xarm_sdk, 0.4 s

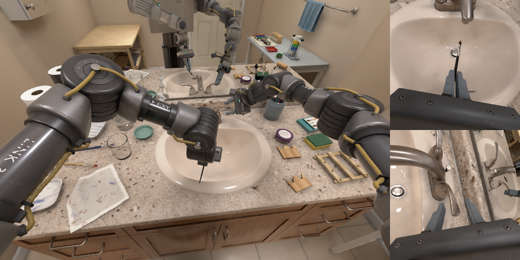R 791 -223 953, 50 45 -74, 82 3 57, 45. L 529 -83 934, 52 -17 -84, -30 -95 0, 5. Base. Head -5 44. Camera 132 -7 1463, 71 -6 -70, -8 -100 0
right.set_servo_cartesian([791.1, -223.3, 953.3, 142.2, -20.4, 107.3])
right.set_gripper_position(351)
left.set_servo_cartesian([528.9, -83.5, 933.8, 179.8, -32.9, -17.6])
left.set_gripper_position(38)
base.move(0.0, 0.0, 0.0)
head.move(-4.5, 44.5)

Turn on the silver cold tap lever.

right.set_servo_cartesian([791.8, -222.3, 950.3, 142.2, -20.4, 107.1])
right.set_gripper_position(42)
left.set_servo_cartesian([528.8, -83.3, 933.6, 179.8, -32.9, -17.6])
left.set_gripper_position(0)
